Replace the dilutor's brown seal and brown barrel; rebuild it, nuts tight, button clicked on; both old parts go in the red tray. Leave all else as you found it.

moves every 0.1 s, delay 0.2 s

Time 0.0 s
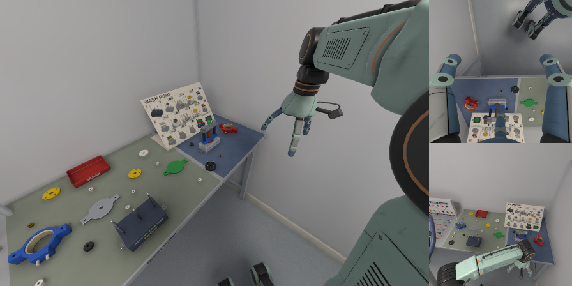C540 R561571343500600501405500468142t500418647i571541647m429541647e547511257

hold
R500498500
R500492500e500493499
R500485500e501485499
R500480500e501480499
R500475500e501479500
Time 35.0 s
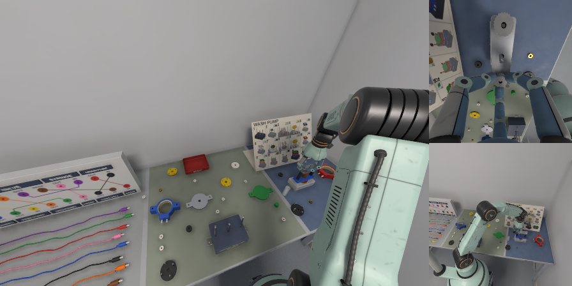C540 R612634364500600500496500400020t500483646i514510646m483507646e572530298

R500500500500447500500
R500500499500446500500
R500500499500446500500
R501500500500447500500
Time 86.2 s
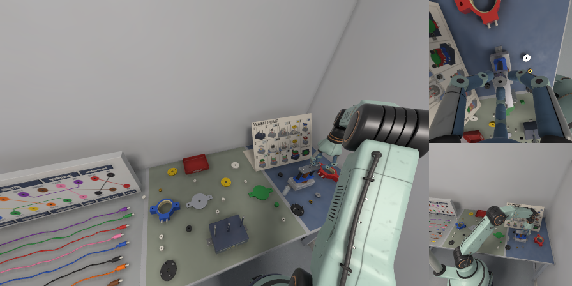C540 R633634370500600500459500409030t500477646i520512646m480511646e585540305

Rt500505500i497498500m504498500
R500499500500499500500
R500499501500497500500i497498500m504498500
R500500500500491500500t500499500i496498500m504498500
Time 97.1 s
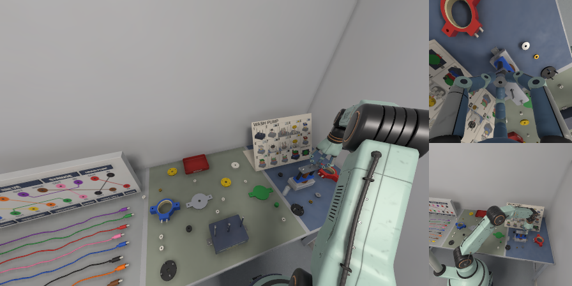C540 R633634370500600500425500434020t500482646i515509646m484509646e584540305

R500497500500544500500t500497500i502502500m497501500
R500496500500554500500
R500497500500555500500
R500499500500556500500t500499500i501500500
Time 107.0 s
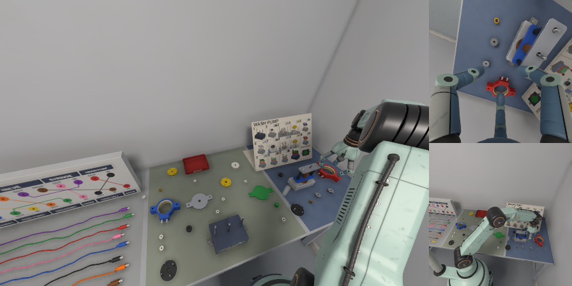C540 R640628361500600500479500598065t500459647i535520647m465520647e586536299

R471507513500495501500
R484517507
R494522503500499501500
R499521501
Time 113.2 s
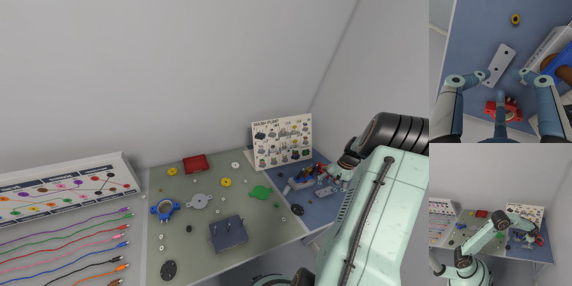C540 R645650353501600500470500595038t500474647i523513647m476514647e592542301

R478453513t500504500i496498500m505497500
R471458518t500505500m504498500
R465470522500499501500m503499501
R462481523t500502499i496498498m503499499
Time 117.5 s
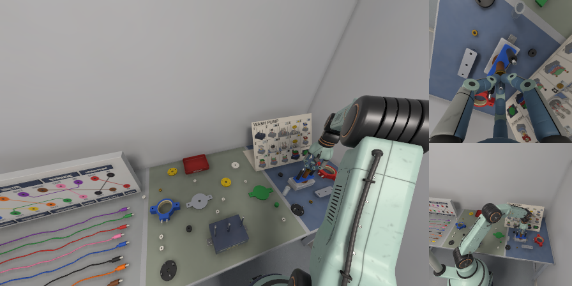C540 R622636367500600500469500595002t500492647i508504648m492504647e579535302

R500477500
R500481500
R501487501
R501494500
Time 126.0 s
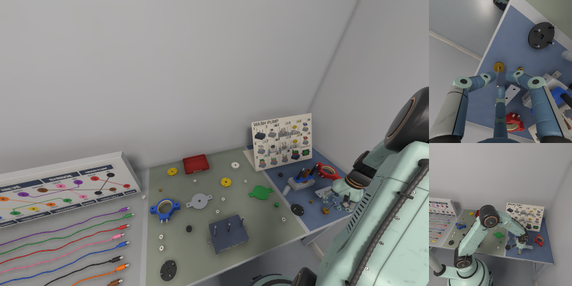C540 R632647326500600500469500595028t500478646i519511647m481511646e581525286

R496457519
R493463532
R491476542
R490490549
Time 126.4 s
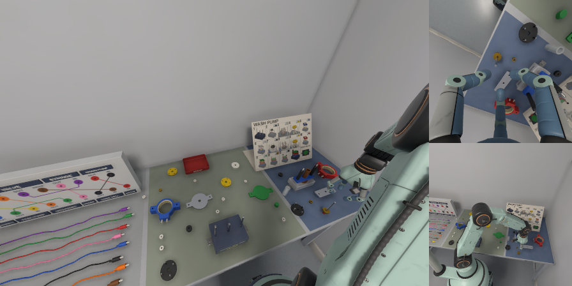C540 R631630330500600500469500595039t500473646i524514647m476514647e576521282

R489503551
R488512551
R489521546
R492527538
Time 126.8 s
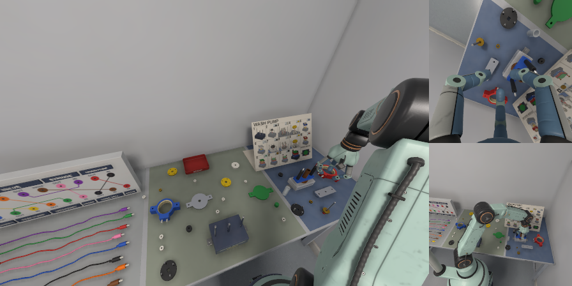C540 R625625353500600500469500595039t500473646i524514647m476514647e576527293

R495528524
R498523510
R499513502
hold
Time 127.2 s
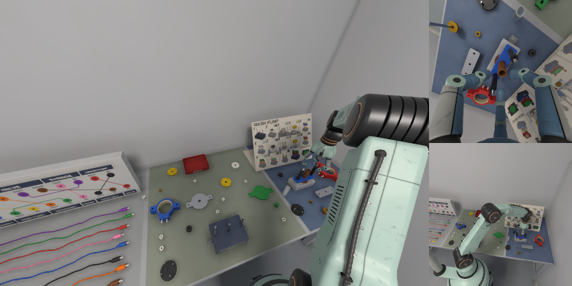C540 R622634366500600499469501595039t500473646i524514647m476514647e578534301

hold
hold
R501508500t500505500i496498500m504497500
R501516500
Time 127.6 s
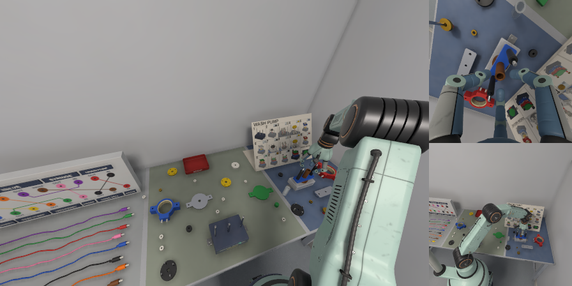C540 R622638367500600500469500595039t500473646i524514647m476514647e579536303

R500517500i496497500m504498500
R500514500t500505500i496497500m505498500
R500508500t500505500i496497500m505498500
Ri496498500m504497500
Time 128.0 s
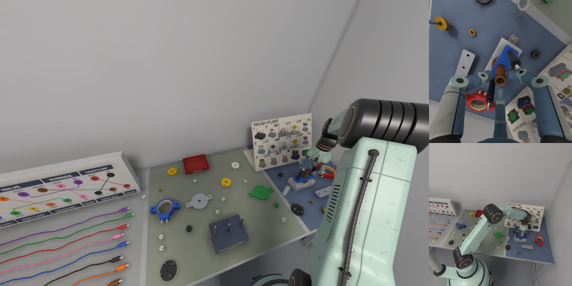C540 R622643367500600500469500595031t500477646i521512647m480511647e580538304

Rt500505500i495498500m504497500
Rt500505500i495498500m504497500
Rt500505500i495497500m505497500
Rt500501499i498498498m503498498
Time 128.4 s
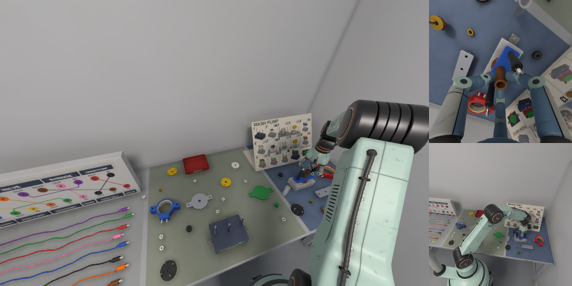C540 R622645367500600500469500595021t500482646i516509647m484509647e580538305

Rt500504497i494496496m507496496
Rt500508495i490494493m511494493
Rt500509496i489494494m511494494
hold
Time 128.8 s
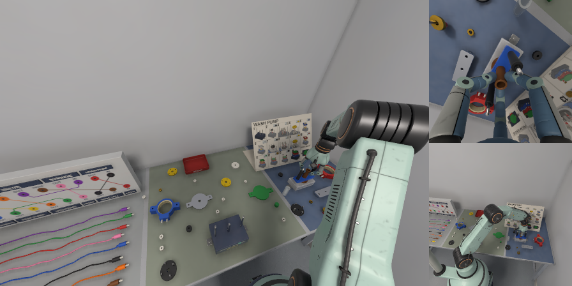C540 R622645367500600500469500595018t500483647i515508647m485508647e580538305

R500498500
R500486500
R498473500
R490462502
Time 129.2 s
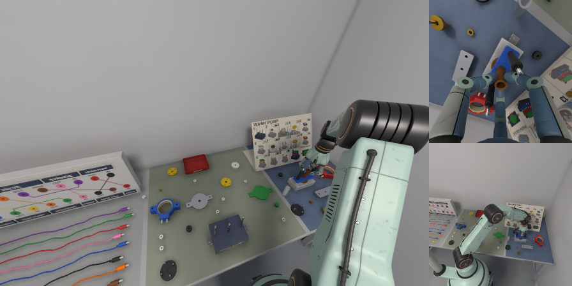C540 R622644367500600500469500595016t500484646i514508646m486508646e580537304

R480458505
R468464507
R457473510
R451483511
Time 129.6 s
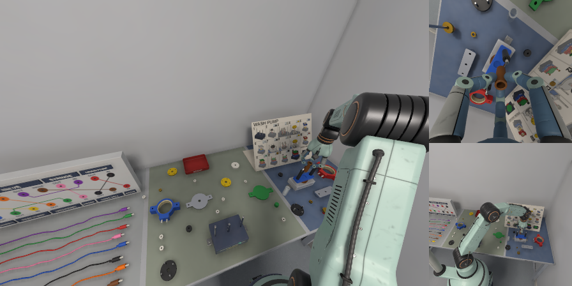C540 R616628368500600501469500595016t500484646i514508646m486508646e573531299

R449489512
R449494512
R447497512
R448499512
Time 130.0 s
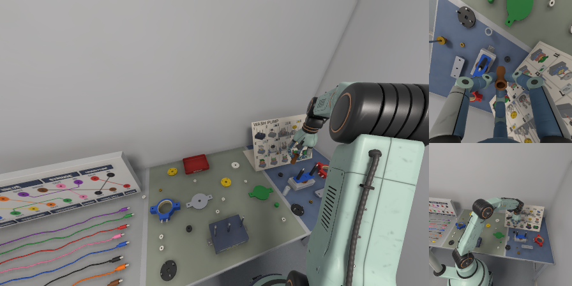C540 R598621372500600500469500595016t500484646i514508646m486508646e565527298

R448501512
R448503511
R448505511
R448506512
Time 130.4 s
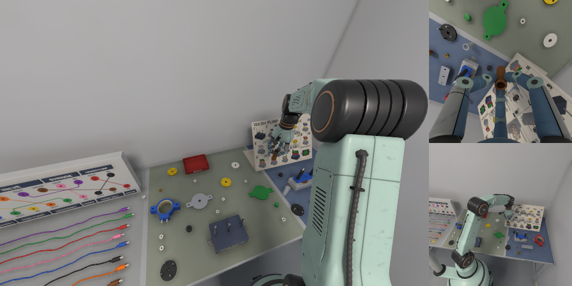C540 R575621377500600500469500595016t500484646i514508646m486508646e556527298

R449507512i490496495m510493494
R449509512
R449510511
R449511511
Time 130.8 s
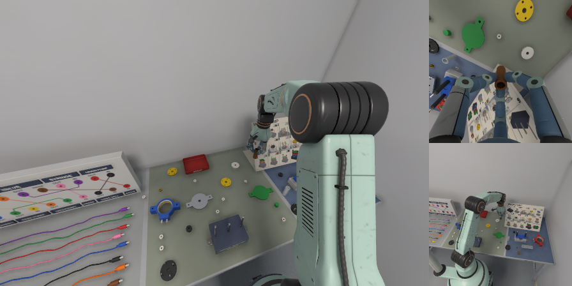C540 R549624383500600500469500595016t500484646i514508646m486508646e546530303

R449511511
R449513512
R450514512i491494495m511495494
R451515511500500500500
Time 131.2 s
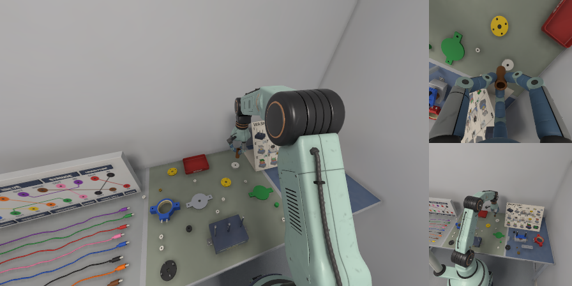C540 R526628387500600500469500595016t500484646i514509646m485507646e537536308

R451517511
R450519511
R452521511
R456524510
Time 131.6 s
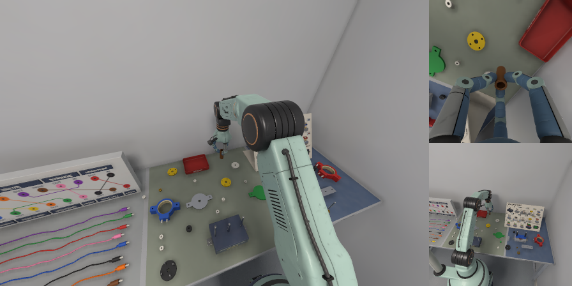C540 R507634392501600499469501595016t500484646i514508646m486508646e529543313

R460527508
R472525506
R485520504
R495511502
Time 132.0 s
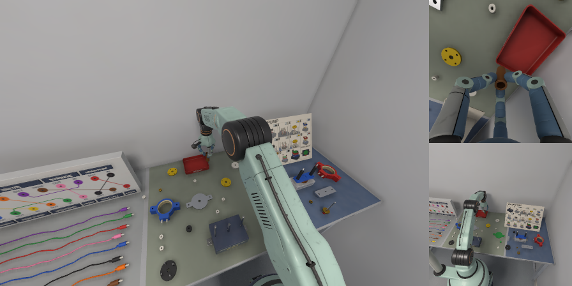C540 R486646396501600499469501595016t500484646i514508646m486508646e518560320

hold
hold
hold
R500508500
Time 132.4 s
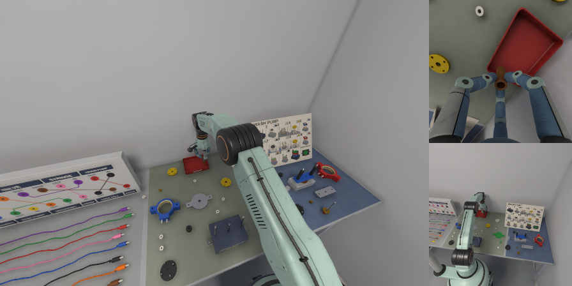C540 R484650397500600500469500595016t500484646i514508646m486508646e517562321

R499516500
R499518501499500500500
R499515501
R500509501
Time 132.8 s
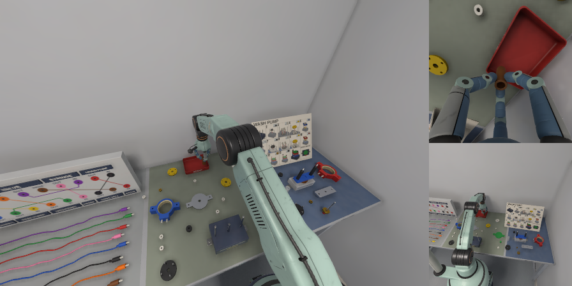C540 R483655397500600499469501595016t500484646i514508646m486508646e516565322

hold
Rt500509496i490496496m510494495
R500500499
R500500499499500499500
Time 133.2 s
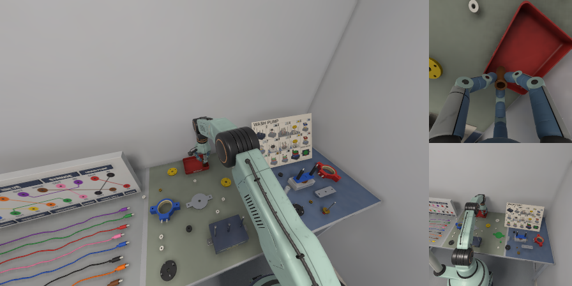C540 R483658397500600499469501595016t500484646i514508646m486508646e516566323

R500500500
R500500500500500500500
R500500500t500508496i490494495
hold
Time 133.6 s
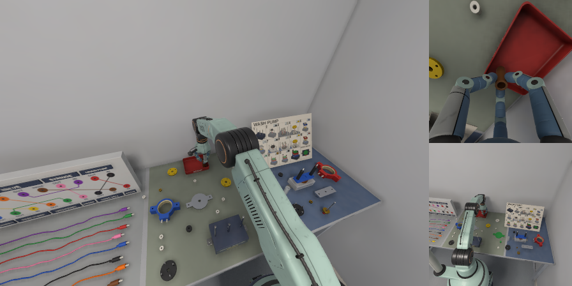C540 R483658397501600498469502595016t500485646i514509646m486508646e516567323

hold
R500502500
R500504500
R500505500
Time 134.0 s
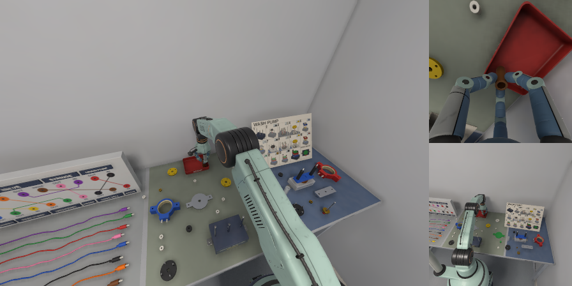C540 R483658397500600498469502595016t500485646i514509646m486508646e516567323

R500504500
R500500500
hold
hold
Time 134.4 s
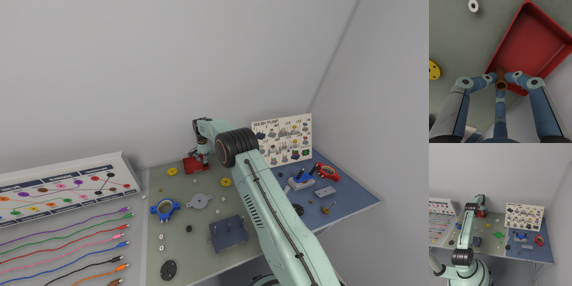C540 R483659397500600499469502595016t500485646i514509646m486508646e516567323

R500500500
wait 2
Rt500505498i494496497m507497497
Rt500501500i499499500m501499500
Rt500498500i501501500m498501500
Rt500496500i503502500m497502500
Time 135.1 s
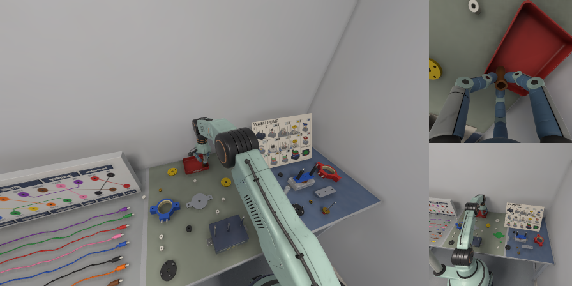C540 R483659397500600498469502595017t500485646i514509646m486508646e516567323

Rt500496500i504502500m497502500
Rt500497500i503502500
Rt500498500m498501500
Rt500498500i501501500
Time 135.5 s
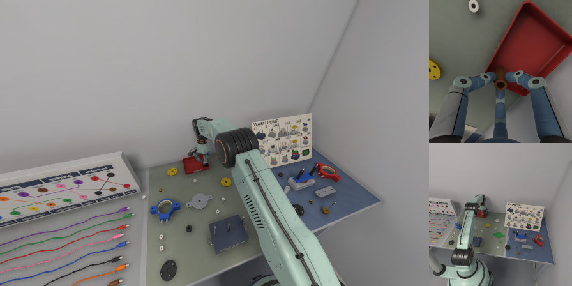C540 R483659397501600498469502595023t500481646i517510646m483510647e516567323

Ri501500500m499501500
hold
Rt500499500
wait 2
R500487500t500498500i502501500m498501500
R501474500
R507471498
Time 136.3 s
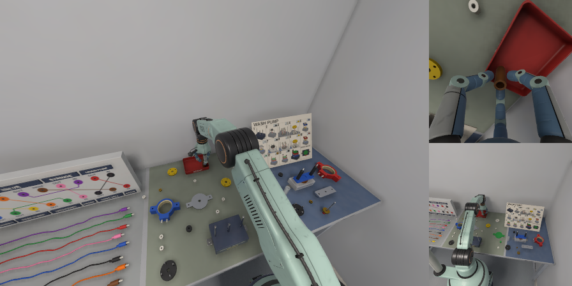C540 R483658397501600498469502595029t500478646i519511646m481511647e516566323

R515474496
R529478492
R542481489
R550483487
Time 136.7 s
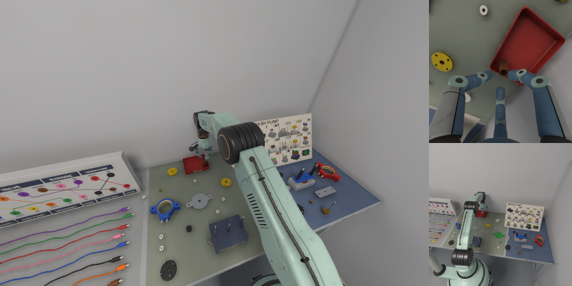C540 R487648396500600499469501595032t500476646i521512647m479512647e518560320

R551486486
R551488486
R551489486
R551490486
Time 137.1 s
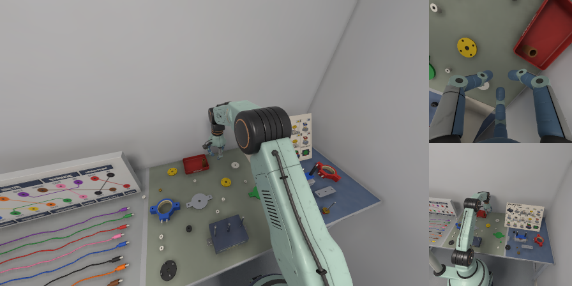C540 R509640390500600499469501595032t500476646i521512647m479512647e531542313

R550491486
R552492486500500500500
R552492486
R551493486
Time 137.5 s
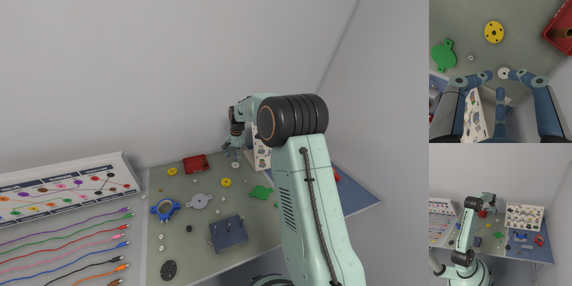C540 R529636385500600499469501595032t500476646i521512647m479512647e539536308

R551494486
R552494486
R552495486
R551495486
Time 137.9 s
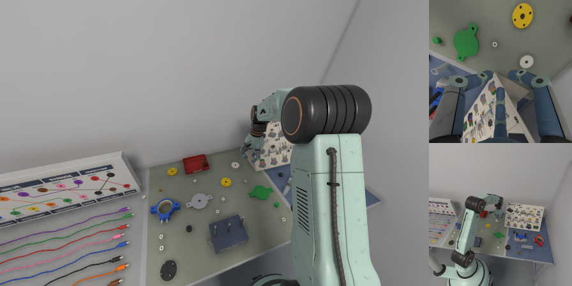C540 R554633378500600499469501595032t500476646i521512647m479512647e550529302

R551496486
R552497486
R552498486
R552499486501500500500
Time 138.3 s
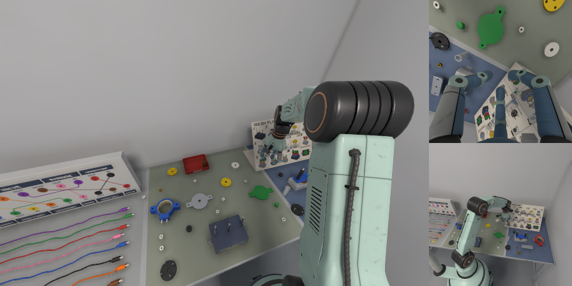C540 R574631373500600499469501595032t500476646i521512647m479512647e557527299

R551501487
R549504487
R545507488
R532511491
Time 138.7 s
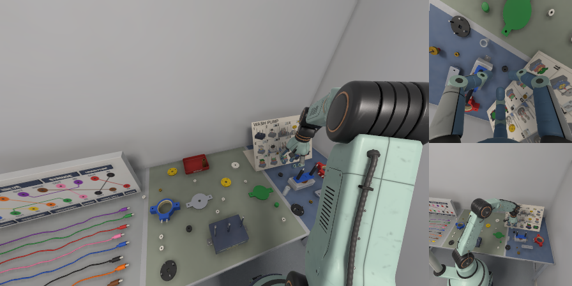C540 R597630367499600500469499595032t500476646i521512647m479512647e566527297

R518513495
R507509498
R501503500
hold
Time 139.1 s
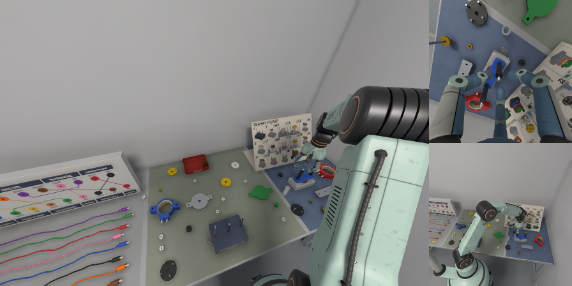C540 R611635363499600500469500595032t500476646i521512647m479512647e573530299

hold
R500507500t500504500i496498500m505497500
R499515500
R499517500t500504500i496498500
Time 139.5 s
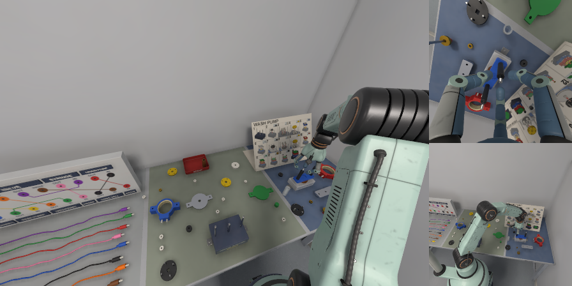C540 R612636363500600500469500595032t500476646i521512647m479512647e573530299

R499515500t500504500i496497500m505497500
R500508500t500504500i496497500m505497500
R500502500t500504500i496497500m505497500
Rt500504500i495498500m505497500
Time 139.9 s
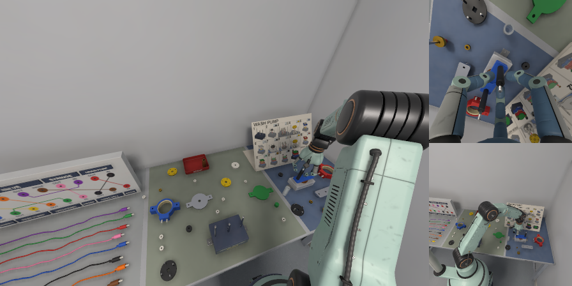C540 R611642363500600500469500595021t500481646i516509647m485509647e574532301

Rt500504500i495498500m501500499
Rt500504500i495498500
Rt500500499i499499499m503498498
Rt500503498i495497497m509495497
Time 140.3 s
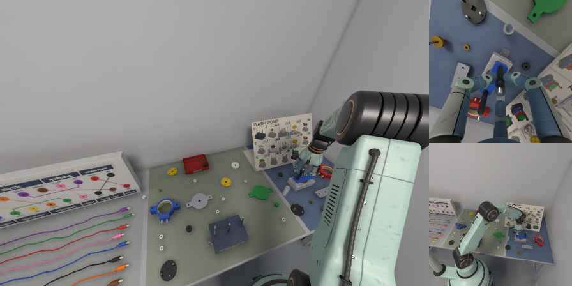C540 R611643363500600500469500595013t500485647i512507647m487508647e574532301

Rt500505497i492495495m512493495
hold
Rm510494495
R500498500i492497496
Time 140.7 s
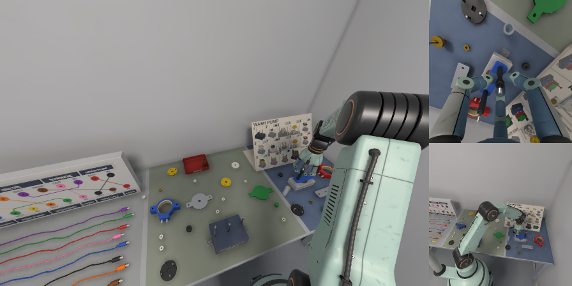C540 R611643363500600500469500595011t500486646i511506647m488507647e574532301

R500487500
R500475500m509494495
R500463500
R500457500
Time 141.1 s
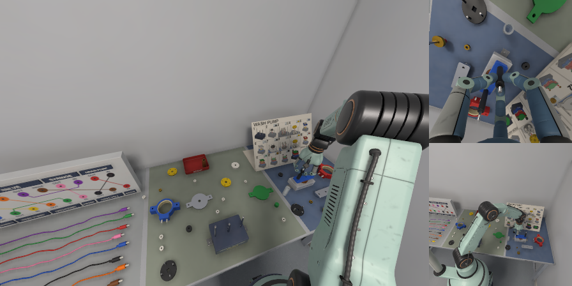C540 R611639363500600500469500595011t500486646i511506646m488507647e573531299

R500459500
R498465501
R490479503
R480496506
